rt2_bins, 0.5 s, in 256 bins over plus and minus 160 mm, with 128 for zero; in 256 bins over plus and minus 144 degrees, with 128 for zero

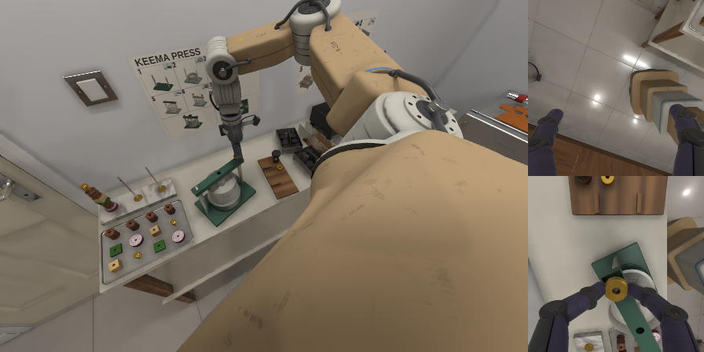R 393 -397 187, 0 0 -100, -80 59 0, 21, tips 0 -19 146, 0 19 146. L 346 418 345, 0 0 -100, 0 -100 0, 126, tips 0 75 146, 0 -74 147. Base. Head -56 52. Camera 58 -63 660, 34 -51 -79, -83 -56 0

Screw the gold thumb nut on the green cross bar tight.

0 128 128 128 128 128 74 242 128 128 128 128 128 128 128 128 128 128 128 128 0 128 128 128 128 128 128 128 128 128 128 128
